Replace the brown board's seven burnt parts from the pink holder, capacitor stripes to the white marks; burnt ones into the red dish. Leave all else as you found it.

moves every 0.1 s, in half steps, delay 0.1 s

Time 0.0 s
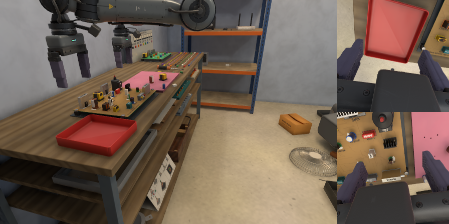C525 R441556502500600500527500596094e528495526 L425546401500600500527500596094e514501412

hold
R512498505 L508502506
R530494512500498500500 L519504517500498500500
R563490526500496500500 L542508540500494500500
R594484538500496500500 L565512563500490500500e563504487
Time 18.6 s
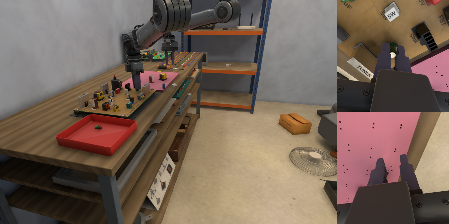C525 R495572572500600500599500512025e564500523 L455584494501600501454500589012e498501419

hold
L500504500
L500506500
L500506500
L500506500500500500514
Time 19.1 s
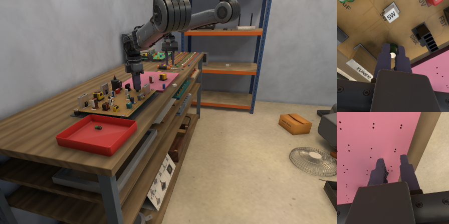C525 R495572572500600500599500512025e564500523 L455585494501600501454500589012e498501420

hold
hold
hold
hold
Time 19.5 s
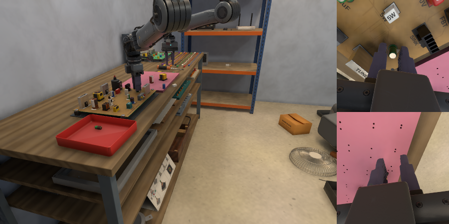C525 R495572572500600500599500512025e564500523 L455585494501600501454500589026e498501420

hold
R498500501500498500520 L500498500
R495500505498488501500 L500490500
R489500513496472501500 L499482498
R476500527489448505500 L497468488500504500500
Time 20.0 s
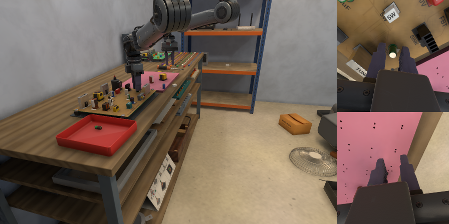C525 R494572573500600499598501519025e561501524 L455584494501600501454500589026e498501419

R465500539480430510500 L493458475500510500513
R455500541476422517500 L486470448500520500500
R452498543473420522500 L479486425500530500500
R455498541476420525500e396478566 L479496410498536501500
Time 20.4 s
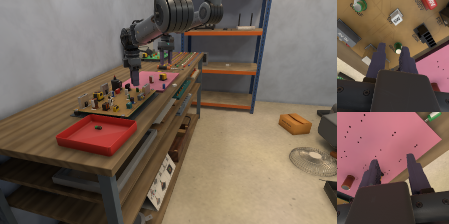C525 R486572582494598482574516565045e535500532 L453577485501600501465499594026e502501410

R457496541483420528500e430476563 L477500409498536501500
R468498536493422527500e467480567 L476502407500536500500
R480498539502424529500e491484563 L479500408500536500500
R486500539508424527500e505488557 L479500410498536501500
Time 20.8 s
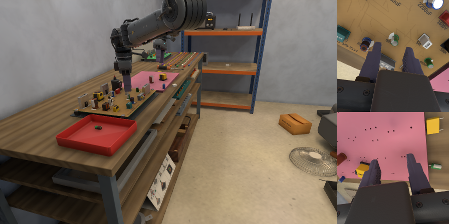C525 R477571590491594466518535592045e525495547 L448576465501600501492499600039e510498401

R487500537513424525500e513490548 L477502409498536501500
R495500535520422521500e526494541 L477500411500536500500
R503502532528422517500e540500532 L480502420500532500500e518494491
R511506532534422509500 L486510444498522501500
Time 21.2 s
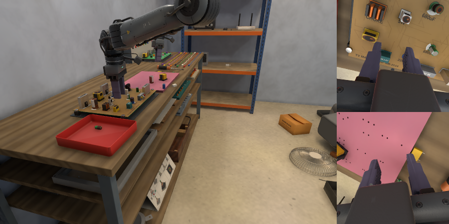C525 R475571598493596473457522588045e530494557 L443576445500600500520500598039e516496399

R512512530535422505500 L490516465498512501500
R509536526530420504500 L496512487500506500500
R508558527525422501500
R504554522516442500500
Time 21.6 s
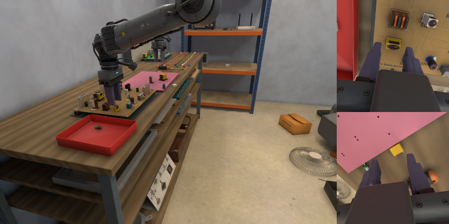C525 R477577605499600494413502549045e542492566 L442579438500600500529500596039e515496397

R498538515508464500500
R498520509502482501500
hold
R501500502500500500500
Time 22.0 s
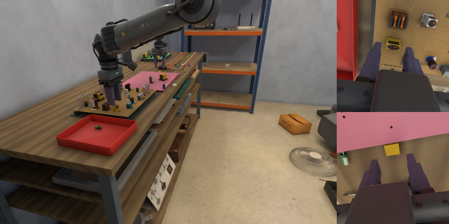C525 R478585608500600500403500526045e542490570 L441579439500600500529500596039e515496397

hold
hold
R500506500502502499492 L500508500
R500516500502504499500 L500516500
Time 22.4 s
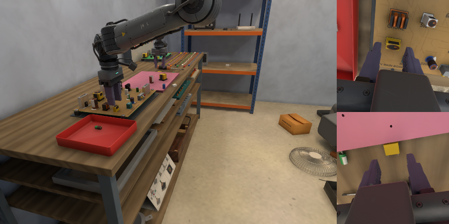C525 R477585608500600500404500526045e542490570 L442579439500600500529500596039e515496397

R498530499 L498526501
R498536501 L501532502
R500530500 L500526500
R500520500 L500518500
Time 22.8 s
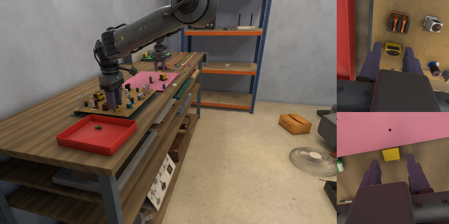C525 R477591608500600500404500528037e538489570 L442585439500600500529500596039e511497395

R500510500
hold
hold
R500500500500500500462 L502500499500500500462
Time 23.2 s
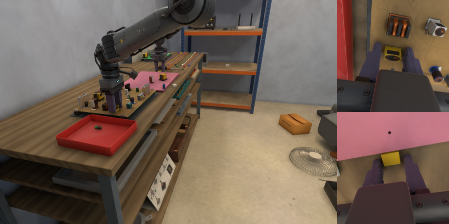C525 R477593608500600500404500528037e538489570 L441586439500600500529500596039e511497395

L500500500
hold
hold
hold
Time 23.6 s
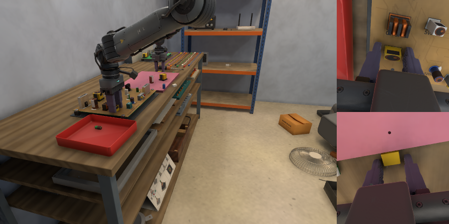C525 R477593608500600500404500528031e537489570 L441586439500600500529500596030e511497395

hold
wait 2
R500498500 L500498500
R500494500 L500492500
R500488500 L500484500
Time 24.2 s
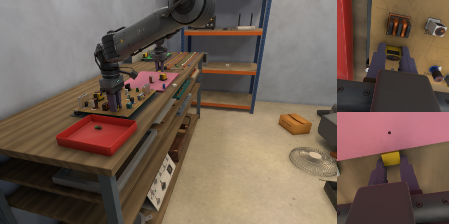C525 R477593608500600500404500528025e538489570 L441586439500600500529500596025e511497395

R502482499 L500474500
R502482499 L500474500
R500488500 L502480499
R500492500 L500488500
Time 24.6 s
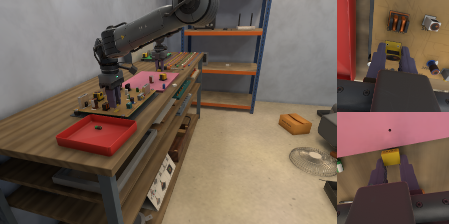C525 R477589608500600501404500528025e540489570 L441581439500600500529500596025e514496397

hold
hold
hold
R500494500 L493490481
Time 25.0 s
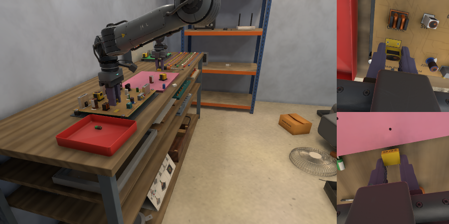C525 R477589608500600500404500528025e540489570 L442580439500600500529500596025e514496397

R500482500 L485482454
R500464500e510506493 L476488422
R499446498 L466498393
R496436493499502502500 L460504380
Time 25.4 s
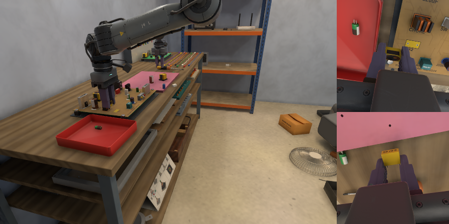C525 R477581608500600501404500528025e543490568 L436578422500600500529500596025e517497402

R492432486498506509500 L460512380
R483432461498514523500 L463532388
R474432437499520535500 L468550399
R469434419498526544500e565534407 L482546434
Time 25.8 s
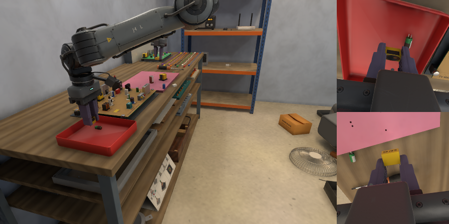C525 R474565600483599501408484537025e551495559 L429585398501600500529500596025e508498398

R464436415494528552500e570528393 L492530473499498502515
R462450417492526552500e571516391 L499518496
R464468415490526553500e569506389 L502510501500500500500
R463482413486526556500e559500384
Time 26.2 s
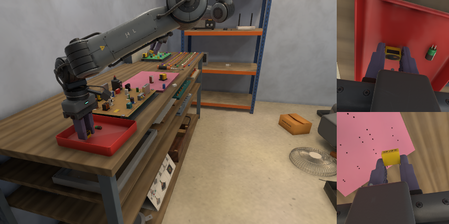C525 R466554581448585502430456556025e567499536 L428589394500600500528500596040e506497395

R463488413485524556500e541492380
R464490415484522554500e523486388
R466490416482520553500e511484397 L499498504
R468490415480518553500e500482411 L503484520
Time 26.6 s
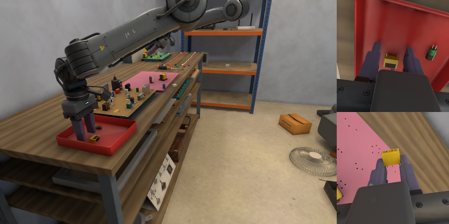C525 R459552562419558504462442572025e573497512 L428589394500600500528500596040e506498395

R470488415478516554500e492484425 L508464545502498501500
R471486417478512554500e496488455 L516438581504496505500
R473486416478508554500e497496482 L520414611502494508500
R475486418475504553500e486502496 L525404626500494508500
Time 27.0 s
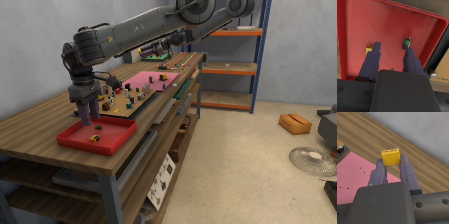C525 R453549543403522505493447585025e572494501 L431576411496600501526500597040e516498405

R474486416473502553500e481508514 L524402624498494509500
R475486418475500551500e470514525 L522400623500494508500
R480488427479498545500 L522400625502494508500
R487490452486498533500 L523402628506494507500
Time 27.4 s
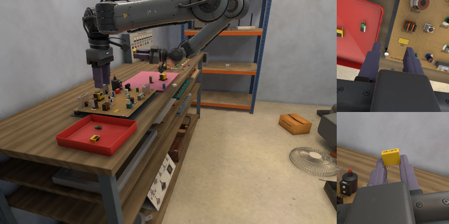C525 R448546525401485505510466593025e565497504 L436554439489599501521502598040e523495405

R493494475491498519500 L525406628510496506500e486508518
R497498490 L526424630512496505500e469512517
L526448630512494505500e452516507
L525474628516494504500
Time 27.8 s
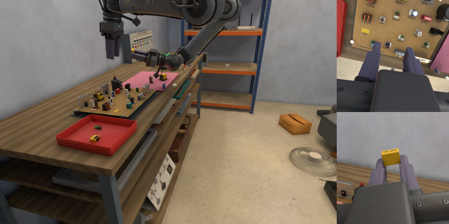C525 R447546521403477505512471595025e562498507 L441537467484598508517495598040e516498407

L526492630519496503500
L526500630521496500500
L526502630521496500500
L526500630521498502500
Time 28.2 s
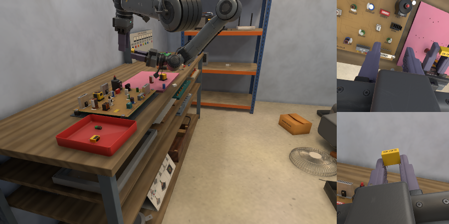C525 R447546521403477505512471595025e562498507 L446535496482596521514481597040e499501409

L524500624519498501500
L518502595515498500500
L513502563511498501500
L506502528
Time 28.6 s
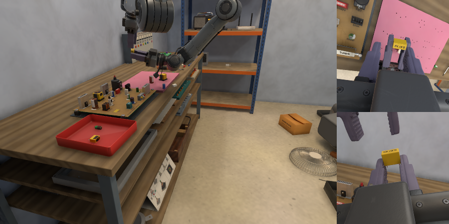C525 R447546521403477505512470595025e562498507 L450535517480593531512471595040e484501415

L500502506
hold
hold
L501506502
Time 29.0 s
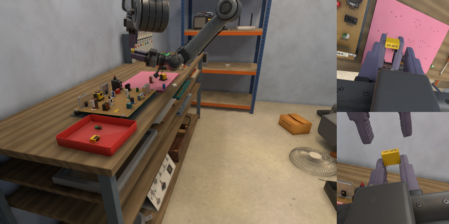C525 R447546521403477505512470595025e562498507 L450535518480593531512471595040e483501415

L499512502502500499500
L495524505
L494532508
L494524510
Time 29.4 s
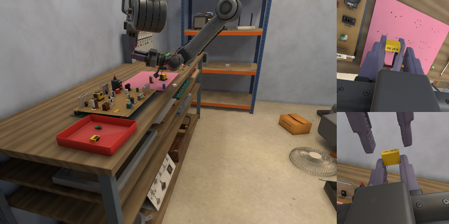C525 R447546521403477505512470595025e562498507 L450540519480593532512470595040e480500415

L496514507500498500460
L499508502
hold
hold
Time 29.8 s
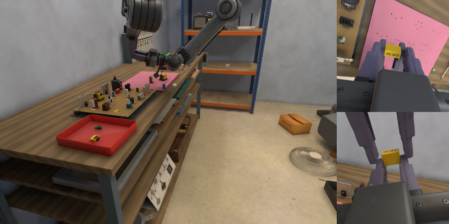C525 R447546521403477505512470595025e562498507 L449542520480593532511470595032e479500415

hold
hold
R500500500500500500514
hold
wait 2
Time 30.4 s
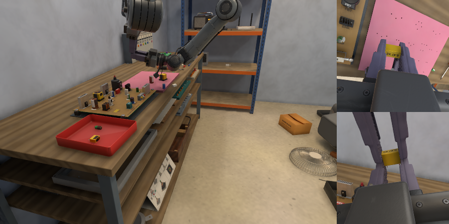C525 R447546521403477505512470595027e562498507 L449542520480593532511470595025e478500415

hold
hold
R502500499
R510502499 L502496499
R522504498 L501492498
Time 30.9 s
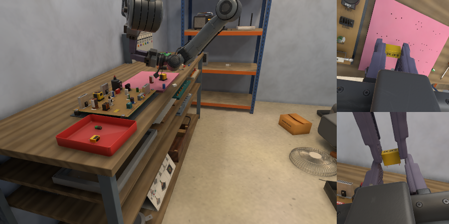C525 R447546521403477505512470595039e562498507 L449542520480593532511470595025e479500415

R541510497 L503488495
R556514499 L505486495
R558514507492498494500 L503490497
R551514519482498486500
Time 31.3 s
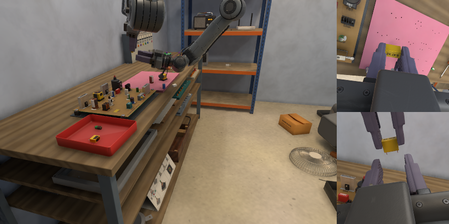C525 R457548521403478505511471595039e570497506 L450540519480593532511470595025e480500415

R540512541464498475500 L498500494
R534512561446500463500e537472448 L497500480498502499500
R533514574441506458500e546470464 L493500444493506498500
R534514578440512456500e541476476 L491502407488506495500
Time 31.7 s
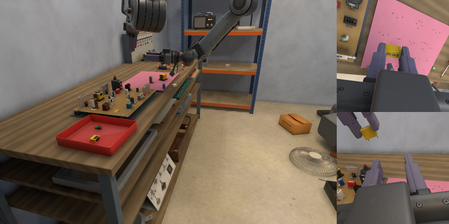C525 R466551532400503508508500600039e579491497 L449539515481593531512471595025e486501412

R534514576440520456500e531480485 L489502385484508494500
R534514576443526458500e521486492 L485506378482508495500
R534512578443530460500e517496510 L484522376482508495500
R535510575443534460500e507506517 L484542374483508492500
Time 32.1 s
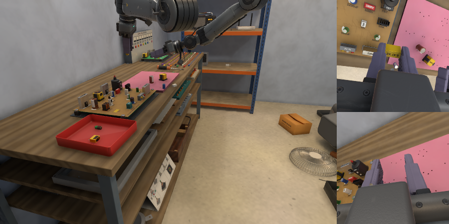C525 R473554549409540513530537588039e585488497 L447541490487597521517481597025e510500409

R537510573446538461500e488512516 L486564375483508492500
R537512573448542461500e473520522 L486582375481508493500
R536512571450546462500e464526533 L482586374483510492500
R537508573452548461500e452532544 L485586378485510492500
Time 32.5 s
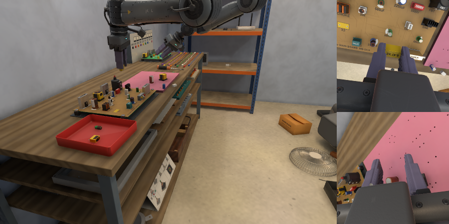C525 R481556566431571515566553554039e580492502 L444556462494599509523492597025e518497406

R541508574456550460500e435536551 L489586393486508494500
R541510572458554462500 L487580410488506495500
R538520570460558461500 L491560446e464498454
R541534572463558458500 L498540484498500499500e470498467
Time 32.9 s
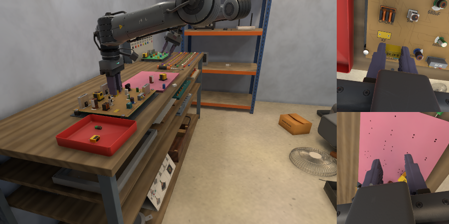C525 R490558582460591510592540505039e561500513 L442574439500600500528500596025e512496395

R538556570472560458500 L499528498e478498479
R537572565478558458500 L501522502
R534564549486544466500 L504518501
R519540532494528479500 L501510502
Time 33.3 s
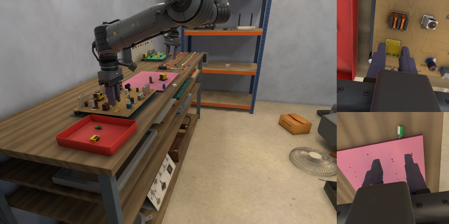C525 R498571597493600501591507458039e553502530 L442580439500600500528500596025e508496391

R510520514499514488500 L498504499
hold
hold
hold
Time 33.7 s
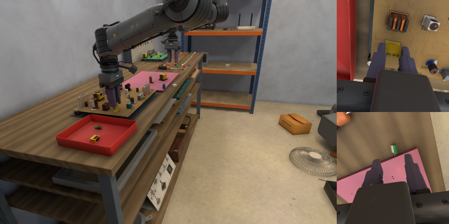C525 R500574600500600500586500450039e554501534 L441581439500600500528500596025e508496391

L502500499502500501500
L504502499503502503500
L504506499
L500510500
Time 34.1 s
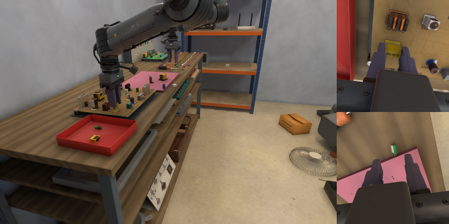C525 R500574600500600500587500450039e554501534 L442582439499600501529500596025e508495389

L499510502
L500506500
L502504499
hold
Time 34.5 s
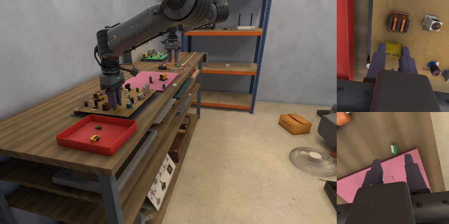C525 R500574600500600500587500450039e554501534 L442583439499600501529499596025e507495388

hold
L500500500
hold
L500502500
L500504500
L500506500
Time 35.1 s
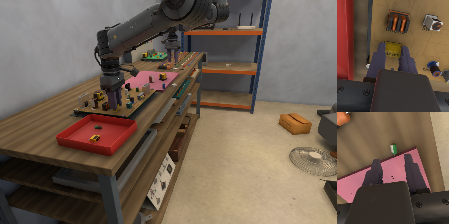C525 R500574600500600500587500450039e554501534 L442584439499600501529499596025e506495388

L500506500500500500513
hold
hold
hold
